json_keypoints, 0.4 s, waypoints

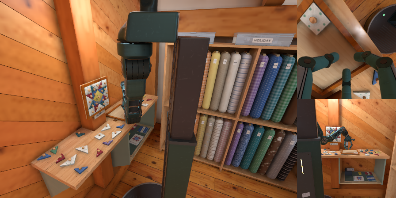R 221 -431 74, 0 -1 -100, -4 100 -1, 34, tips 0 -25 152, 22 13 152, -22 13 152. Base. Camera -25 555 635, 8 -90 -42, -100 -10 1
{"arm": {"points": [221.7, -429.7, 193.7, 222.5, -457.8, 74.0, 220.4, -403.8, 73.5], "thumb": [0.0, -25.5, 152.3], "index": [21.9, 12.7, 152.3], "middle": [-21.7, 12.5, 152.2]}, "base": [0.0, 0.0, 0.000]}

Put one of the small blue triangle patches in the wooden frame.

{"arm": {"points": [257.8, -284.7, 176.0, 262.9, -311.7, 56.1, 252.6, -258.6, 56.0], "thumb": [0.0, -25.6, 152.3], "index": [21.3, 12.2, 151.8], "middle": [-21.8, 12.6, 151.8]}, "base": [-0.2, 0.0, -0.001]}
